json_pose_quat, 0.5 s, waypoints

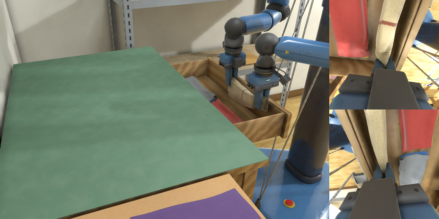R 259 -136 773, -3 0 -100, 100 -2 -3, 13. L 262 70 771, -6 0 -100, -100 2 6, 12. Base. Camera 917 842 1312, -30 -81 -50, -93 36 -2
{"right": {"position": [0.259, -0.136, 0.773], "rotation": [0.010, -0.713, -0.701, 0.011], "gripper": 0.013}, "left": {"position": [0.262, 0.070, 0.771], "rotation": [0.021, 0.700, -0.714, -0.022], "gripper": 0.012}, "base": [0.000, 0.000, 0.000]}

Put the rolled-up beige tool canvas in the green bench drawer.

{"right": {"position": [0.257, -0.136, 0.761], "rotation": [0.024, -0.711, -0.702, 0.025], "gripper": 0.007}, "left": {"position": [0.259, 0.070, 0.759], "rotation": [0.027, 0.702, -0.711, -0.029], "gripper": 0.006}}
